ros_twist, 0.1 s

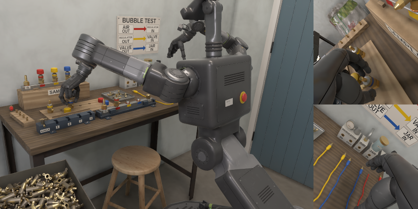R 452 -223 235, 0 0 -100, 100 0 0, 96, tips 15 -12 123, 21 106 124, 4 106 125, -13 107 122, -28 104 102. L 603 342 43, 0 1 -100, -5 -100 -1, 33, tips 15 -23 124, 24 -70 125, 6 -71 125, -10 -40 66, -22 -39 59. Base. Camera -509 857 479, 67 -66 -35, -69 -73 6

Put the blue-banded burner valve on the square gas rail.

right_twist: {linear: {x: 0.000, y: 0.000, z: 0.000}, angular: {x: 0.00, y: 0.00, z: 0.00}}
right_gripper: {position: 0.096}
right_thumb: {thumb_x: 0.000, thumb_y: 0.000, thumb_z: 0.000}
right_index: {index_x: 0.000, index_y: 0.000, index_z: 0.000}
right_middle: {middle_x: 0.000, middle_y: 0.000, middle_z: 0.000}
right_ring: {ring_x: 0.000, ring_y: 0.000, ring_z: 0.000}
right_little: {little_x: 0.000, little_y: 0.000, little_z: 0.000}
left_twist: {linear: {x: 0.000, y: 0.000, z: 0.000}, angular: {x: 0.00, y: 0.00, z: 0.00}}
left_gripper: {position: 0.030}
left_thumb: {thumb_x: -0.001, thumb_y: -0.032, thumb_z: 0.000}
left_index: {index_x: 0.000, index_y: 0.022, index_z: 0.000}
left_middle: {middle_x: 0.000, middle_y: 0.036, middle_z: 0.003}
left_ring: {ring_x: 0.000, ring_y: 0.000, ring_z: 0.000}
left_little: {little_x: 0.000, little_y: 0.000, little_z: 0.000}
cmd_vel: {linear: {x: 0.000, y: 0.000}, angular: {z: 0.00}}
